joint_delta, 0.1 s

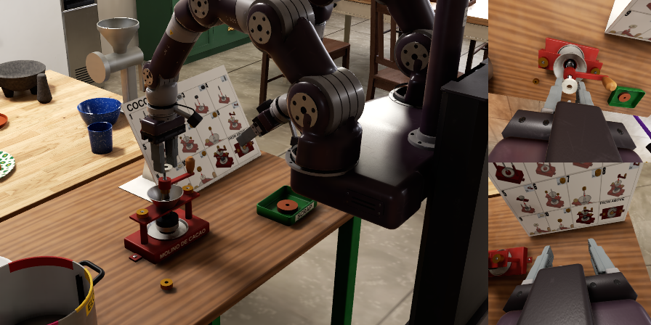R joints -3 31 56 90 0 -44 0, 509 -168 1046, 71 3 -70, 4 -100 0, 70. L joints -7 44 30 69 -1 38 7, 524 134 1074, 0 1 -100, 0 -100 -1, 30. Torso joints 943. Base. Camera -499 1088 1786, 57 -69 -45, -77 -64 0

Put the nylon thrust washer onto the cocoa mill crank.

R500499501501500498500500 L500507495491500503500488 B500500500
